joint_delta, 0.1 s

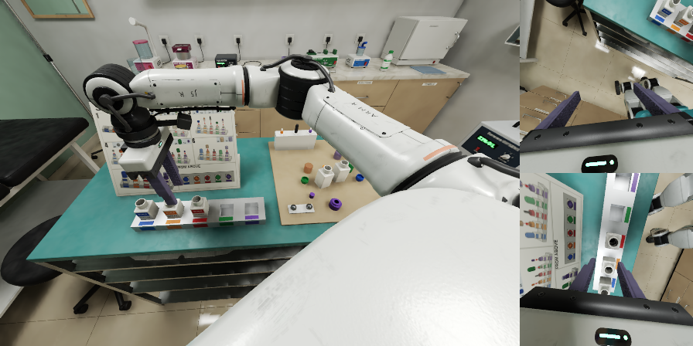R joints 95 14 -89 79 -86 93 7, 500 -31 122, 1 0 -100, -85 53 -1, 52. L joints 120 71 -89 121 115 -109 55, 330 310 250, 0 0 -100, 0 -100 0, 128. Torso joints 376. Base. Head -36 46. Camera 135 -47 486, 56 -41 -72, -59 -81 0

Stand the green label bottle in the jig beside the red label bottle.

R499602504617508506511500 L500500500500500500501500 B500500500
